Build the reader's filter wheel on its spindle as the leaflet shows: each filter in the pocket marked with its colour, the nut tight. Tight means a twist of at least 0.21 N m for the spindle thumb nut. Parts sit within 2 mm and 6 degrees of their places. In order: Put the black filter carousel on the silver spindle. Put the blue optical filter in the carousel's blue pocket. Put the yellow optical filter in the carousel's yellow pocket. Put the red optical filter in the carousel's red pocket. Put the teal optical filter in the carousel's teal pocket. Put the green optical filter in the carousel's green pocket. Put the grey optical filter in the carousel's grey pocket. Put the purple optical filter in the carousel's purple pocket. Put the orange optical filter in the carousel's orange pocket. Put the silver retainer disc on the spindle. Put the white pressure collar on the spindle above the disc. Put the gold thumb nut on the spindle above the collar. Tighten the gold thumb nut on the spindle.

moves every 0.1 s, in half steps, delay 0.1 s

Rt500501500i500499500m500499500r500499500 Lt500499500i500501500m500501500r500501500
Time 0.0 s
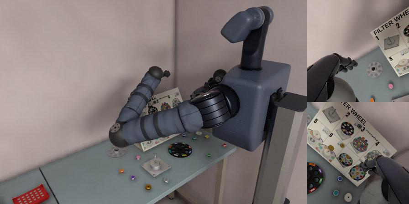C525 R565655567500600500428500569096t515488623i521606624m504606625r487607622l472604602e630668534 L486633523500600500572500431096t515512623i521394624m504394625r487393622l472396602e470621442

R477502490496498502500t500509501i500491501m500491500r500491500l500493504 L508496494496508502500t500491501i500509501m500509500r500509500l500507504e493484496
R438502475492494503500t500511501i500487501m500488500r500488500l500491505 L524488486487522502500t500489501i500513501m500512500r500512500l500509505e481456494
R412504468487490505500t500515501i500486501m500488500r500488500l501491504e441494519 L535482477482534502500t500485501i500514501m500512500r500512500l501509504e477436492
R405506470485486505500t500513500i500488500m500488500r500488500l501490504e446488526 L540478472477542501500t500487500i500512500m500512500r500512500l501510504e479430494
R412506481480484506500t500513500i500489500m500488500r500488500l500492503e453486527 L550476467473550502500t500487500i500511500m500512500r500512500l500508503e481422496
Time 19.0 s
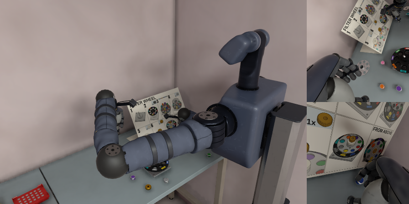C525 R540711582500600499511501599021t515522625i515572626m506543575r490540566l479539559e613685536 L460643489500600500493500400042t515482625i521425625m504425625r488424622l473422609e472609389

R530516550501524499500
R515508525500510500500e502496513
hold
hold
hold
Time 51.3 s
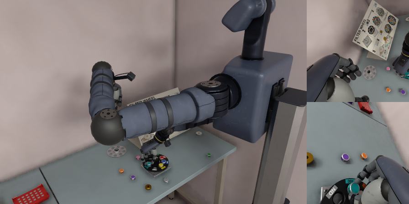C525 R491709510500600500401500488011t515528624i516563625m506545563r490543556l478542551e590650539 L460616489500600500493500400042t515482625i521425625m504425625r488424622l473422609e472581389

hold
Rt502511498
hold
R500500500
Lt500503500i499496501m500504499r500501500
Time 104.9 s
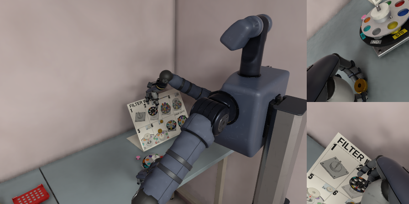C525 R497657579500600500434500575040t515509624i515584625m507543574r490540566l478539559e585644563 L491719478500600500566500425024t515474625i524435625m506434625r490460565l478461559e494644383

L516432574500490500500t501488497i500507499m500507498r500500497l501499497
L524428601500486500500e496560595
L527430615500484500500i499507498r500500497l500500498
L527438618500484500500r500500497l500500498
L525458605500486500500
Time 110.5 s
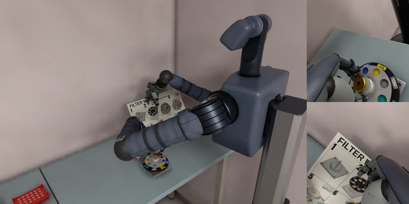C525 R497657579500600500434501575040t515509624i515584625m507543574r490540566l478539559e585644563 L499701517499600499402499483031t516476624i524430626m506430625r490459558l478459553e473636438

L503500500503402500500r500500502l501501504
L504500498503406500500r500500502l500500502e523532428
L506500500501408499500r500500502l500500501e551568436
L504498501501406501500r500500502l500500501e577594449
L503500500500400503500r500500502e592600468
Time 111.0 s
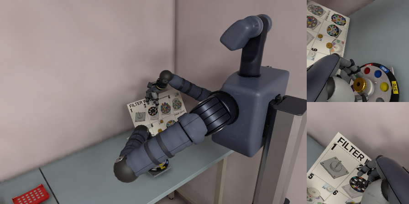C525 R497657579501600500434501575040t515509624i515584625m507543574r490540566l478539559e585644563 L500701516500600499455500411032t516477624i524429626m506430625r490459563l479461558e478643417

L500500500500394503500r500500502
L499500501500392503500l500500501
L500500503500392503500t499498500i500503500m500502500
L501500501499392501500t500496499i500504499m500503499
L501500501499394501500t500498500i500504500m500503500
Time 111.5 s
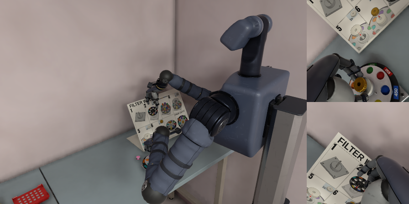C525 R497657579500600500434501575040t515509624i515584625m507543574r490540566l478539559e585644563 L500701516500600500546500411032t516476624i524430626m506430625r490459565l478461559e502666416

L503500500500414503500t500496500i500506500m500505500
L504500501500440503500i499500500
L501500499499484501500m500500499
L501500499497528500500i499504499m500503499
L500502497497566500500t501491498i499509499m500506498r500500498l501500498e440476450
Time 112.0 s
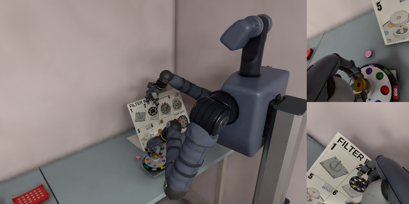C525 R497657579500600500434501575040t515509624i515584625m507543574r490540566l478539559e585644563 L500701517500600501594500465025t515473624i524433626m507433626r490459566l478461560e519674429

L500502497500594500500t501485496i499512497m499509497r500500497
L500500497500606500500t501484495m499509497l501499497
L500500497500608500500r500500497
L500500497499606499500r500500497l501500498
L500500497500606497500l500500498
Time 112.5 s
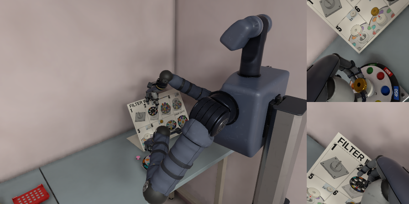C525 R497657579500600500434500575040t515509624i515584625m507543574r490540566l478539559e585645563 L500701517499600500537500407022t516471624i524435625m506435625r490459563l479460557e498663415

L499500499500602497500t500486496r500500497l500500498
L497500497501596499500e436436528
L497500497501594499500r500499497l500499498
L496500499499596499500
L497500500499600499500
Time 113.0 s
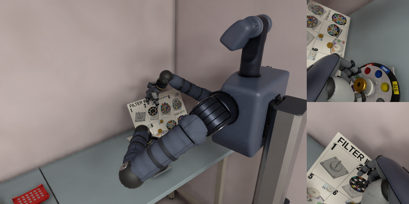C525 R497657579500600500434500575040t515509624i515584625m507543574r490540566l478539559e585645563 L500701517499600500448500415022t516471624i524434625m505435625r490459559l479460554e479646419

L497500500500604500500t499486496r500499498l500499498
L497500500500608500500
L497500500499610499500
L499500501499598499500t500492498i499506499m500504499
L499498501497574500500t501499500i500501500m500501500r500500501l500500501
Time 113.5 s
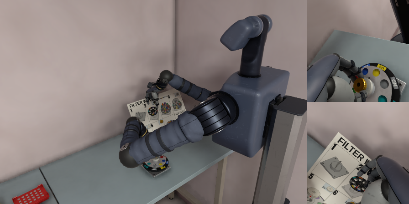C525 R497657579500600500434500575040t515509624i515584625m507543574r490540566l478539559e585645563 L499702517500600501400500494022t515471624i524435625m505435625r490458556l478458551e478642442

L499498501499548501500t501501500i500498500m500499500
Lt500503500i500497500m500497500
L499500499t499504500i500497500m500497500
hold
Lt500501500
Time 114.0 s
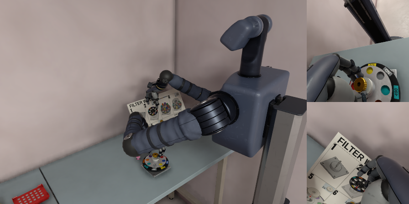C525 R497657579500600500434500575040t515509624i515584625m507543574r490540566l478539559e585645563 L499701517500600500405500532028t516474624i524431626m505431626r490458557l478458552e480640452

L500500500500492500500
L500500500500474500500
L501500499500446500500
L500500497500418500500t500501500m500499499r500502503l500500501e487512423
L498500496500400500500r500501504l501502505
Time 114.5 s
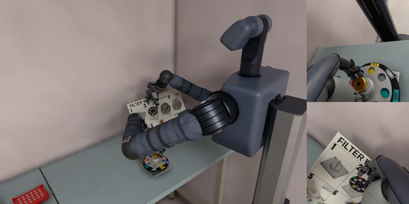C525 R497657579500600500434501575040t515509624i515584625m507543574r490540566l478539559e585645563 L499701517500600500402500518030t516475624i524430626m505430626r490458557l478458552e479641447

L501500496500392500500t499501500m501499499l500501504
L503500497503392500500m501500500r500500502
L503498500503394500500r500500502l500500502
L504498501503398500500e537538425
L504498501503398500500r500500502e574574441
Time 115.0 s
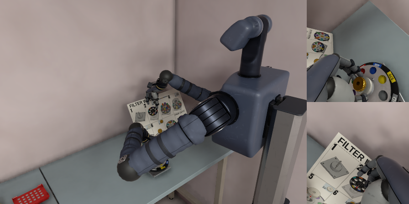C525 R497657579500600500434501575040t515509624i515584625m507543574r490540566l478539559e585645563 L499702516499600499435499424032t515476624i524430626m506429625r491459562l478460556e478645422

L504500498500396500500r500500502e588582459
L501500499501394501500l500500501
L501500501500392503500r500500502
L500500503500390503500
L502500504500390503500i499503499r500500502l501501501
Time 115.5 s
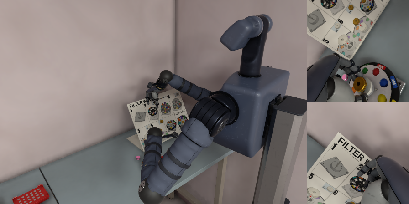C525 R497657578501600500434501575040t515509624i515584625m507543574r490540566l478539559e585645563 L500702516501600500516500401032t515476624i524430626m506430625r491459564l478460558e499664413

L503500503499390501500t501495500i499505499m500502500r499500500
L503498500499398501500t500496500i500506499m500505500r500500501
L503498500499420501500t500496500i500499500
L503500500497452503500t500501500i500499500m500505500
L501500499497498503500t500497499i499502499m500502499
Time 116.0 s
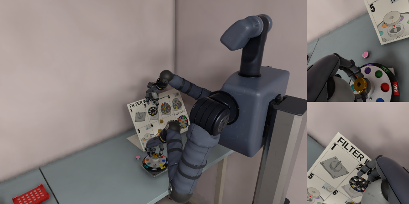C525 R497657579500600500434501575040t515509624i515584625m507543574r490540566l478539559e585644563 L500701517501600501590500457026t515473624i524433625m506432625r490460566l479461559e525676429

L500500500499542501500t501491498i499506499m500504498r499500497l500500498
L499500499500576500500t501489498i499507499m500505498e430478438
L500500497500598500500t501489497l501500497
L500500497499608499500t500488497m500506498r500500497
L499500499500608497500t500487496i499508498l501499497
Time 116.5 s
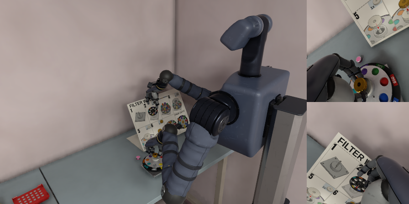C525 R497657578500600500434500575040t515509624i515584625m507543574r490540566l478539559e585644563 L500702516499600500569500427023t516471624i523433625m506433625r490460564l479461557e514672420

L499500499501608499500t500486496m500507497r500500497
L499500499501608499500r500500497l500500498
L499500499500606497500l500500498
L497500500500604497500r500499497l500500498
L497500500499606499500e460466555
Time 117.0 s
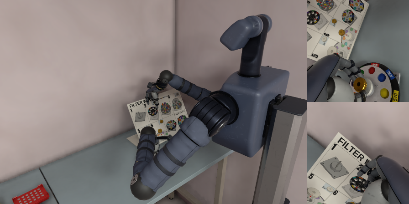C525 R497657579500600500434500575040t515509624i515584625m507543574r490540566l478539559e585644563 L500702516499600500475499403022t515471624i524433625m506433625r490460560l479460554e488654415

L497500500500608500500
L499500501501608499500r500499498l500499499
L499500501499610499500
L499500501499610499500
L499498501499604499500t500491497i499506498m500505498
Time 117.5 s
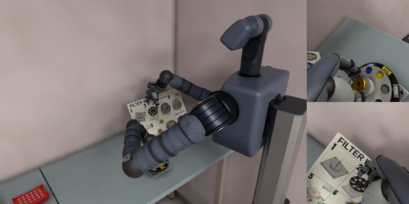C525 R497657579500600500434500575040t515509624i515584625m507543574r490540566l478539559e585644563 L499702517499600500405500468022t515470624i524433625m506433625r490459557l478459552e481647435

L500498500499582501500t500497500i500502500m500502500
L500498500499556501500t500501500i500499500m500499500r500500501
L500498500499528501500t500502500i500498500m500498500
Lt500502500i500497500m500497500
L499500499i500498500
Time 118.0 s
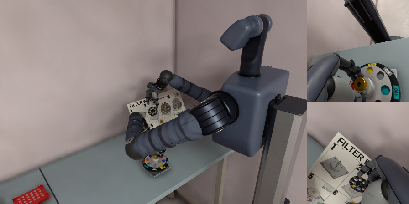C525 R497657579500600500434500575040t515509624i515584625m507543574r490540566l478539559e585644563 L499702517500600500405500532026t515472624i524431626m506431625r490459557l478459552e482643452

Lt500501500i500499500m500499500
hold
hold
L500500500500486500500
L501500499500466500500
L501500499501434499500t500501500m500501500r500500502l501501502
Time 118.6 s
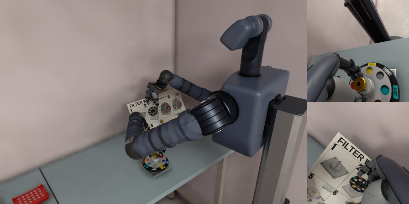C525 R497657579500600500434501575040t515509624i515584625m507543574r490540566l478539559e585644563 L499702517499600500405499531029t515474624i524430625m506429625r490458557l478459552e482643451

L500500497501404499500t500502500r500500503l501502503
L500500494500388500500r500501504l500501505e496520393
L501500496500384500500r500500502l500501504
L501500499503384500500r500500502
L504498501503386500500r500500502l500500502e545544413
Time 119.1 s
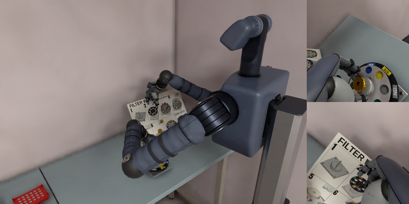C525 R497657579501600500434501575040t515509624i515584625m507543574r490540566l478539559e585645563 L499702516499600499411499455031t515476624i524430625m506430625r490459561l479461556e481649429

L506498500503390500500e574566435
L504500498501392501500t500501500r500500502
L503500500501390501500r500500502l501500501e587562477
L501500501501386501500m500499500
L501500501499384501500i500501500m500501500r500501502l500500501
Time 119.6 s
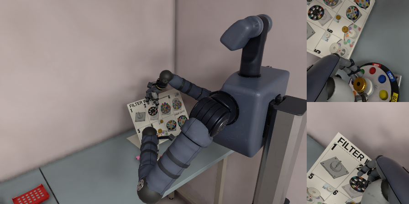C525 R497657579500600500434501575040t515509624i515584625m507543574r490540566l478539559e585644563 L500702516500600499493500400031t515476624i524430625m506430625r490459564l478461558e498663413

L500498503499382501500t501494499i500503499m500503499r500501501
L503498503500390503500t501489498i499506499m500506498r500500497l500500498
L504500501500416503500t500500501i500501500m500501500r500500501l500500501e570524560
L501500501499454501500t500503501e514506535
L499500499499502501500t501497500i500502500m500503500r500500501l500500501e487498502
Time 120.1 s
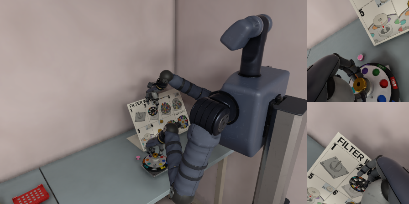C525 R497657579500600500434501575040t515509624i515584625m507543574r490540566l478539559e585644563 L500702517501600501585500447025t515472623i524432625m507432625r490460564l478461558e525676425

L497500497499548501500t501488497i499505499m500506498r500500497l501500497e465488467
L500500497499586501500t501483495i499508498m499509497l501500497
L499500499500608500500t500486496i499508498r500500497
L499500499500616500500t500486496i499509498m500508498r500500497l501499497
L499498499501616499500
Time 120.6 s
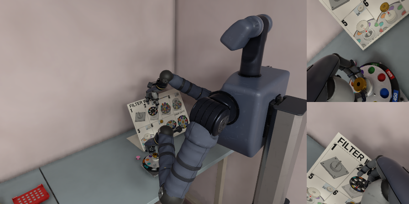C525 R497657578500600500434500575040t515509624i515584625m507543574r490540566l478539559e585644563 L500702516499600499550500413022t516470623i524433625m506434625r491460563l479461557e511671417

L499498499500612497500i499508498r500500497
L497500500500608497500m500508497r499500497l500500498
L497500500501608499500e441454543
L497498500501608499500t499486496r500499498l500500498
L497500500500612497500
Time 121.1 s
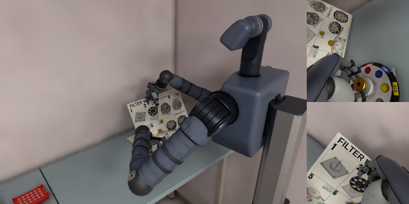C525 R497657579500600500434500575040t515509624i515584625m507543574r490540566l478539559e585645563 L499702516499600500450499413022t516471624i524434625m506434625r490460558l479460553e487654418

L497500500499616499500
L499498501500618500500r499499499l500499499
L499498501500616500500t500489497i499506498m500507498
L499498501499596499500t500496499i500502499m500503499r500500499e499468592
L499498501499568499500t500501500i500499500m500499500r501501501l500501501
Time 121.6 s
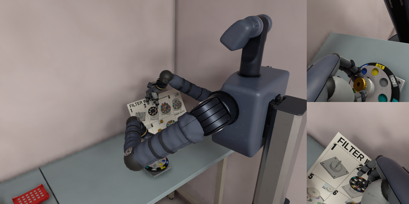C525 R497657579500600500434500575040t515509624i515584625m507543574r490540566l478539559e585645563 L499702517499600501400499490022t515471624i524434625m506434625r490459557l479459552e482647443

L499498501499536499500t500502500i500498500m500498500
Lt500503500i500498500m500498500
L499498499499502501500
Lt500501500m500499500
L500500500500498500500
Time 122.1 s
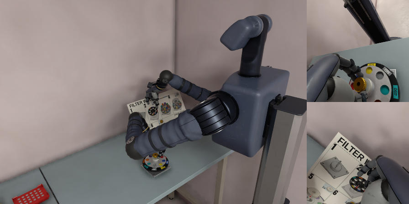C525 R497657579500600500434500575040t515509624i515584625m507543574r490540566l478539559e585644563 L499702517500600500405500532028t516474624i524431625m506430625r491460558l478460553e482643452

L503500500500482500500
L501500499500460500500m500500499
L500500497501428501500t500501500
L500500497501404501500r500500502l501500502
L501500496501392499500
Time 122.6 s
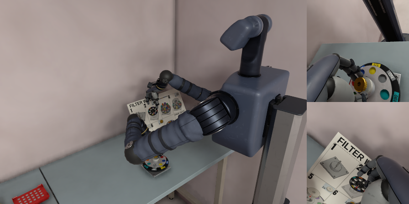C525 R497657579500600500434501575040t515509624i515584625m507543574r490540566l478539559e585644563 L499702517499600500400499502029t516474624i524430625m506430625r491460558l478460553e482646444

L501500496501390499500t500501500m500500501e505516395
L501500499501392501500r499500502l500500502
L503500500501394501500e527524418
L503500500503394500500e551546433
L503500500503394500500r500500501
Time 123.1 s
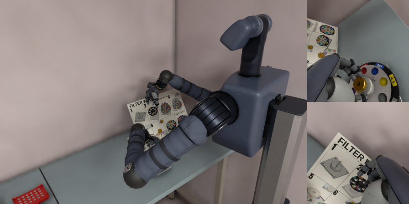C525 R497657579500600500434501575040t515509624i515584625m507543574r490540566l478539559e585644563 L499702516499600499444499417030t516475624i524430625m506430625r490460561l479460555e484652420

L504500501501392501500r500500501l500501501e575560475
L503498503501390501500
L503498503501388501500r500500501
L501500501499388501500t499500501m500502500r500500504l500500503
L501500501499388501500t500499500
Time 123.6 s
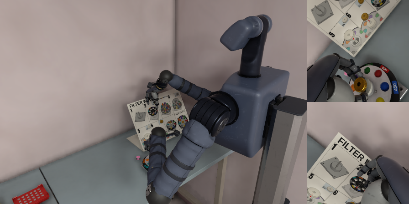C525 R497657579501600500434501575040t515509624i515584625m507543574r490540566l478539559e585645563 L500702516501600500541500409030t516475624i524430625m506430625r490460562l478461557e506668415

L503500503499390501500t500501500m500501500e591536582
L504500501497406503500t500496500i500504500m500505500e555516576
L501498501497432503500m500505500
L500500500499476501500i500504500m500500499
L503500500499520501500t500501500i500502500m500499499
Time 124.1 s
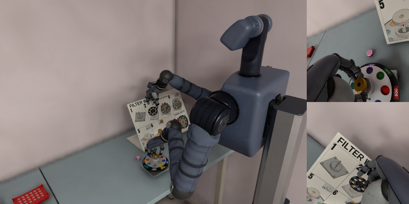C525 R497657579500600500434501575040t515509624i515584625m507543574r490540566l478539559e585644563 L500702517500600501597500474025t515473624i524433625m506433626r490460566l478461559e527676432

L501500499499562501500t501495499i499501500m500504499
L500502497499592499500t501489497i499504499m500509498r500500497l501500497e417474425
L500500497499608499500t501487497i499506499
L499500499500612500500t500486496i499507498m500509497r500500497
L499500499501612499500t499485496i499508498r500500497l501499497
